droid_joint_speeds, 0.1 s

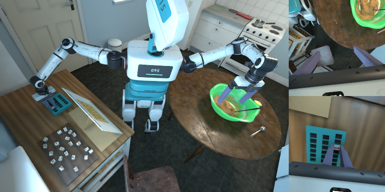R joints 83 115 -116 79 -80 59 -87, 119 -711 46, -1 0 -100, 74 -67 0, 22. L joints 4 120 17 102 125 -102 20, 337 424 429, 0 0 -100, 0 100 0, 128. Torso joints 387. Base. Camera 805 -179 1003, -64 14 -75, 7 99 12

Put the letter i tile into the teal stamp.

[-0.01, 0.01, 0.01, 0.02, -0.01, 0.00, 0.01, 0.75, 0.01, -0.01, -0.01, 0.00, 0.00, 0.00, 0.00, 0.00, 0.000, 0.000, 0.000, 0.00]
